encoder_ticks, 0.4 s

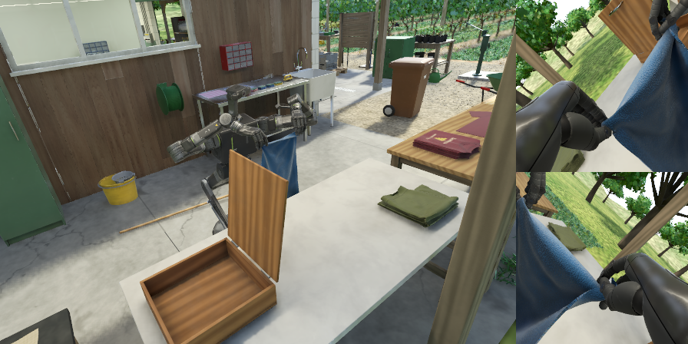R joints 121 52 -75 112 82 -63 38, 512 -118 348, 35 22 -91, 78 48 41, 0, tips 21 70 111, 21 76 126, 4 41 122, -13 47 122, -27 49 109. L joints 105 50 -54 111 80 -73 30, 512 130 347, 34 -23 -91, -75 52 -41, 0, tips 14 -39 124, 17 -54 126, 3 -50 126, -12 -47 121, -28 -49 109. Torso joints 192. Base. Camera 1733 -949 982, -74 48 -47, 58 81 -9
3430,2640,1195,3327,2976,1330,2478,0,21,70,111,21,76,126,4,41,122,-13,47,122,-27,49,109,3245,2613,1431,3314,2954,1222,2387,0,14,-39,124,17,-54,126,3,-50,126,-12,-47,121,-28,-49,109,192,0,0,2048

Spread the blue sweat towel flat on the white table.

3382,2658,1149,3368,2912,1382,2506,0,19,72,110,21,74,126,5,39,121,-13,47,122,-27,49,109,3176,2637,1406,3359,2899,1269,2406,0,19,-70,109,19,-36,119,5,-41,121,-12,-47,121,-28,-48,109,192,0,0,2048
